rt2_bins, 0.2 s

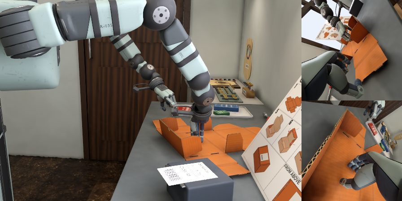R 550 -75 17, 0 -10 -99, 33 94 -10, 35, tips 13 15 104, 18 61 105, 3 65 105, -10 65 102. L 544 187 50, 28 -14 -95, -24 95 -21, 30, tips 13 -10 91, 13 -69 92, 5 -36 62, -8 -34 55. Base. Camera 166 -906 390, 26 94 -25, 97 -26 1

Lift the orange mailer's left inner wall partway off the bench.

0 128 128 128 128 128 128 123 128 128 128 128 130 128 128 128 128 128 128 128 129 127 119 128 129 130 160 128 128 128 128 128 128 128 128 128 128 128 128 128 128 128
